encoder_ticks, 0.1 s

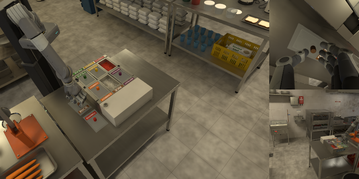R joints 53 55 15 104 -48 22 -9, 484 -367 852, 9 -10 -99, 100 -1 9, 34, tips 0 -30 176, 30 27 178, 0 27 178, -30 28 178. Torso joints 891. Base. Camera 1140 -1083 1929, -18 63 -75, 97 22 -5
2650,2673,2221,3229,1499,2298,1941,34,0,-30,176,30,27,178,0,27,178,-30,28,178,891,0,0,2048

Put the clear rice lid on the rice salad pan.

2639,2692,2207,3220,1497,2279,1956,33,0,-28,176,30,26,178,0,25,178,-30,26,178,891,0,0,2048
